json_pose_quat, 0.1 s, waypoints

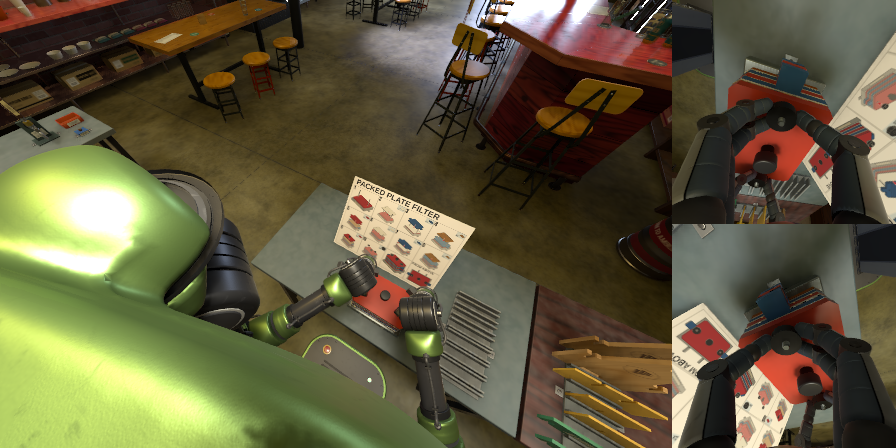R 359 -68 120, 4 10 -99, -94 35 0, 22, tips 0 -19 144, 12 20 146, -12 20 146. L 360 87 120, 2 -10 -99, 98 21 -1, 22, tips 0 19 144, 12 -20 146, -12 -20 146. Base. Camera 92 37 881, 47 29 -84, 53 -85 0
{"right": {"position": [0.359, -0.068, 0.120], "rotation": [0.043, -0.570, 0.820, 0.029], "gripper": 0.022, "thumb": [0.000, -0.019, 0.144], "index": [0.012, 0.020, 0.146], "middle": [-0.012, 0.020, 0.146]}, "left": {"position": [0.360, 0.087, 0.120], "rotation": [0.039, 0.626, 0.778, -0.035], "gripper": 0.022, "thumb": [0.000, 0.019, 0.144], "index": [0.012, -0.020, 0.146], "middle": [-0.012, -0.020, 0.146]}, "base": [0.000, 0.000, 0.000]}

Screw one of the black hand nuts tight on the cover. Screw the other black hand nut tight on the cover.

{"right": {"rotation": [0.047, -0.432, 0.900, 0.023], "gripper": 0.008, "thumb": [0.000, 0.008, 0.129], "index": [0.012, -0.004, 0.136], "middle": [-0.012, -0.003, 0.136]}, "left": {"position": [0.360, 0.087, 0.121], "rotation": [0.038, 0.739, 0.671, -0.038], "gripper": 0.008, "thumb": [0.000, -0.010, 0.129], "index": [0.012, 0.004, 0.136], "middle": [-0.012, 0.004, 0.136]}}
